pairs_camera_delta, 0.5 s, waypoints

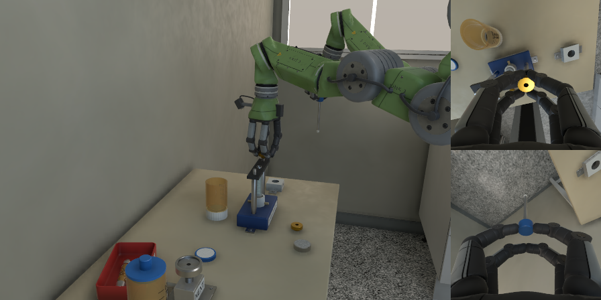R 303 -176 1400, -20 80 56, -82 18 -55, 17, tips 18 -16 131, 18 17 131, -18 5 130, -18 -6 130. L 102 5 1118, -1 95 30, 57 -24 79, 1, tips 19 9 145, 18 -8 146, -18 -9 145, -18 9 146. Base. Camera 519, 0 -95 -31

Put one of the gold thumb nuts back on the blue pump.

R: position x=+0 y=+0 z=+0 grip=-15 thumb thumb_x=+0 thumb_y=+14 thumb_z=-9 index index_x=+1 index_y=-23 index_z=-16 middle middle_x=+0 middle_y=-21 middle_z=-15 ring ring_x=+0 ring_y=+20 ring_z=-15 | L: position x=+0 y=+4 z=+2 rotation rx=-0.6 ry=+53.7 rz=+17.0 grip=-1 thumb thumb_x=+0 thumb_y=-3 thumb_z=-1 index index_x=+0 index_y=+8 index_z=-4 middle middle_x=+0 middle_y=+6 middle_z=-3 ring ring_x=+0 ring_y=-7 ring_z=-3 | base forward=+0 left=+0 turn_left=+0.0
